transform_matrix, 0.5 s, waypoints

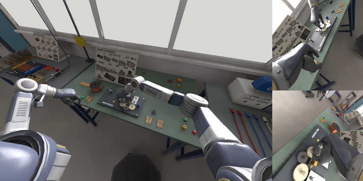R 497 153 61, 0 0 -100, 14 99 0, 20, tips 15 23 124, 16 71 125, 6 45 63, -10 42 56, -22 42 51. L 402 439 132, 0 0 -100, -62 78 0, 11, tips 14 -28 124, 15 -66 125, 6 -43 74, -10 -40 66, -21 -40 59. Base. Head 6 49. Camera 112 10 640, 65 6 -75, 10 -100 0
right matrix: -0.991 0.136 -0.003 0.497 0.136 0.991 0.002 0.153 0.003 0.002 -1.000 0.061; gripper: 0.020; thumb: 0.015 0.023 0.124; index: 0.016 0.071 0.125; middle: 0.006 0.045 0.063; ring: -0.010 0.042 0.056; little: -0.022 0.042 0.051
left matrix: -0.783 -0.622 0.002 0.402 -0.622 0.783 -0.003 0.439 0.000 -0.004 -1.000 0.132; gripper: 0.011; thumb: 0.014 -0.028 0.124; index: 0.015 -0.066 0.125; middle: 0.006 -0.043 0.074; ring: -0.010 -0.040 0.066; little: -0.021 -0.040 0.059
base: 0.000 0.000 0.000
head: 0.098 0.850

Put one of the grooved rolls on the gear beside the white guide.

right matrix: -0.991 0.136 -0.002 0.497 0.136 0.991 0.002 0.153 0.003 0.002 -1.000 0.048; gripper: 0.004; thumb: 0.016 0.044 0.119; index: 0.018 0.050 0.119
left matrix: -0.783 -0.622 0.001 0.402 -0.622 0.783 -0.003 0.439 0.001 -0.003 -1.000 0.132; gripper: 0.012; thumb: 0.015 -0.028 0.124; middle: 0.006 -0.044 0.074; ring: -0.010 -0.040 0.065
head: 0.097 0.850
